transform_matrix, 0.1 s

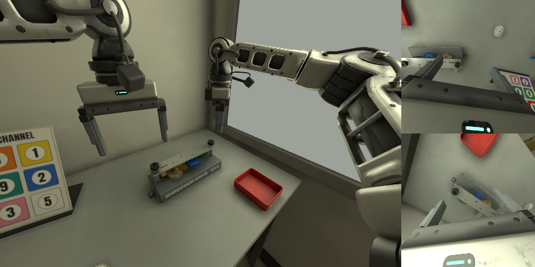R 481 -280 232, 0 0 -100, -88 48 0, 110. L 403 -23 264, 0 0 -100, 0 100 0, 110. Base. Camera 122 -40 413, 79 -39 -47, -44 -90 0
right matrix: -0.479 -0.878 -0.001 0.481 -0.878 0.479 0.004 -0.280 -0.003 0.003 -1.000 0.232; gripper: 0.110
left matrix: -1.000 0.000 0.000 0.403 0.000 1.000 -0.001 -0.023 0.000 -0.001 -1.000 0.264; gripper: 0.110
base: 0.000 0.000 0.000

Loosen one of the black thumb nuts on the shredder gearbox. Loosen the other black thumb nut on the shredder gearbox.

right matrix: -0.486 -0.874 -0.003 0.485 -0.874 0.486 0.001 -0.281 0.001 0.003 -1.000 0.232
left matrix: -1.000 0.026 0.000 0.406 0.026 1.000 -0.001 -0.024 0.000 -0.001 -1.000 0.263
